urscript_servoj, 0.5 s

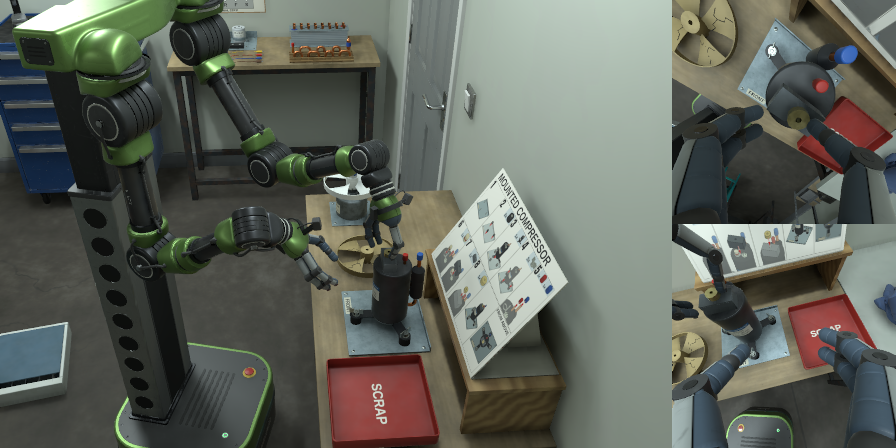R joints 17 -5 133 54 -97 74, 520 -223 1100, 71 7 -71, 9 -100 0, 75, tips 0 -47 145, 12 46 147, -12 46 147. L joints -27 32 88 12 -81 164, 624 -74 1066, 0 0 -100, 71 -71 0, 48, tips 0 34 146, 12 -30 146, -12 -31 146. Torso joints 711. Base. Camera 726 -1291 2017, -15 80 -59, 98 18 1
servoj([0.2939, -0.0868, 2.3285, 0.9400, -1.6998, 1.2895]) # right
rq_move(103) # right
set_thumb([0.000, -0.047, 0.145]) # right
set_index([0.012, 0.046, 0.147]) # right
set_middle([-0.012, 0.046, 0.147]) # right
servoj([-0.4636, 0.5561, 1.5316, 0.2009, -1.4131, 2.8565]) # left
rq_move(158) # left
set_thumb([0.000, 0.034, 0.146]) # left
set_index([0.012, -0.030, 0.146]) # left
set_middle([-0.012, -0.031, 0.146]) # left
set_torso([0.711])
set_base([0.000, 0.000, 0.0000])

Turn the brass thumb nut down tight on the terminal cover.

servoj([0.2917, -0.0830, 2.3223, 0.9389, -1.6982, 1.2901]) # right
rq_move(101) # right
set_thumb([0.000, -0.046, 0.145]) # right
set_index([0.012, 0.045, 0.147]) # right
set_middle([-0.012, 0.046, 0.146]) # right
servoj([-0.4142, 0.4883, 1.6399, 0.2333, -1.4645, 2.8231]) # left
rq_move(173) # left
set_thumb([0.000, 0.029, 0.145]) # left
set_index([0.012, -0.026, 0.146]) # left
set_middle([-0.012, -0.028, 0.146]) # left
set_base([0.000, 0.000, -0.0004])
